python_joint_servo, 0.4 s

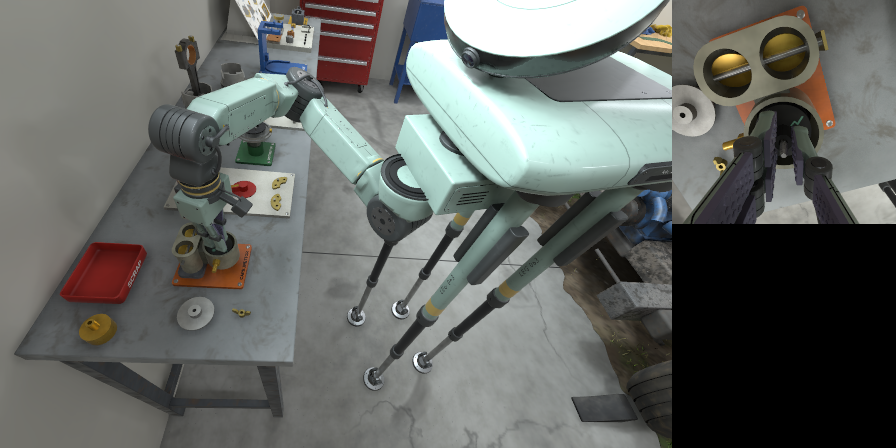R joints 64 106 -66 116 -65 103 -89, 614 -17 986, 0 0 -100, -54 -84 0, 11. Torso joints 605. Base. Camera 529 386 1500, -24 -60 -77, -96 25 11
arm.servo_j([1.125, 1.852, -1.158, 2.030, -1.130, 1.795, -1.557])
arm.gripper.move(0.011)
torso.move(0.605)
base.move(0.000, 0.000, 0.000)

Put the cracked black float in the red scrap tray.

arm.servo_j([1.090, 1.937, -1.066, 1.886, -1.042, 1.896, -1.592])
arm.gripper.move(0.008)
